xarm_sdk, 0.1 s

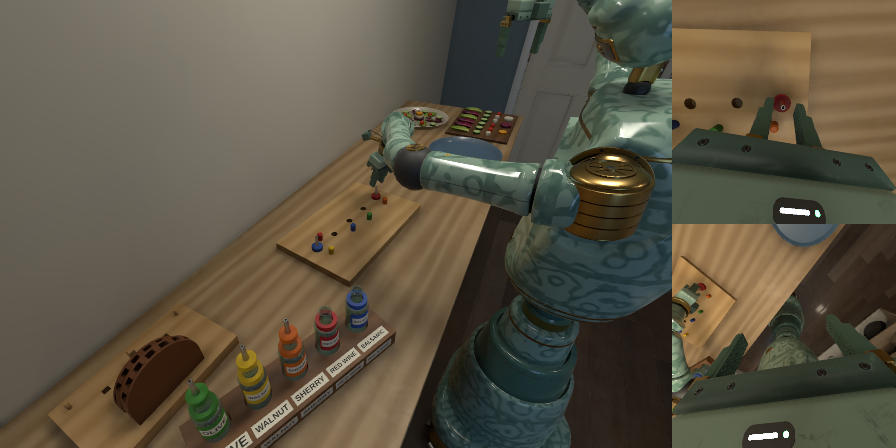R 310 -303 461, 0 0 -100, -56 -83 0, 110. L 583 -42 91, 30 -8 -95, -24 -97 0, 29. Base. Camera 131 814 653, 47 -64 -61, -82 -58 -2
right.set_servo_cartesian([309.7, -302.6, 461.2, -179.8, 0.0, -34.1])
right.set_gripper_position(850)
left.set_servo_cartesian([582.6, -42.4, 90.6, 179.9, -18.2, -13.9])
left.set_gripper_position(224)
base.move(0.0, 0.0, 0.0)

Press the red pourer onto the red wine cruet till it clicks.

right.set_servo_cartesian([309.9, -302.3, 461.2, -179.9, 0.0, -34.1])
left.set_servo_cartesian([581.7, -42.1, 68.0, 180.0, -18.3, -14.0])
left.set_gripper_position(213)
base.move(-0.1, 0.1, 0.0)
